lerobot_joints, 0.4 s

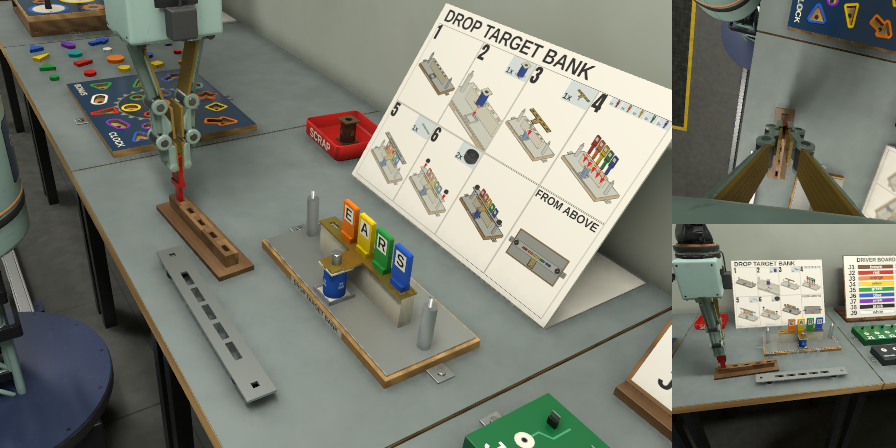R joints 57 27 135 0 18 29, 317 -435 101, 0 0 -100, 100 8 0, 4. Torso joints 143. Base. Camera 81 -1218 506, 45 71 -54, 86 -51 6
{"j1.pos": 56.5, "j2.pos": 26.7, "j3.pos": 135.1, "j4.pos": -0.2, "j5.pos": 18.5, "j6.pos": 28.9, "grip.pos": 3, "t1.pos": 143.2, "forward.pos": 0.0, "left.pos": 0.0, "turn_left.pos": 0.0}

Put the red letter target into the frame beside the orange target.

{"j1.pos": 56.5, "j2.pos": 23.2, "j3.pos": 131.6, "j4.pos": -0.1, "j5.pos": 25.4, "j6.pos": 28.9, "grip.pos": 0, "t1.pos": 143.2, "forward.pos": 0.0, "left.pos": 0.2, "turn_left.pos": 0.0}
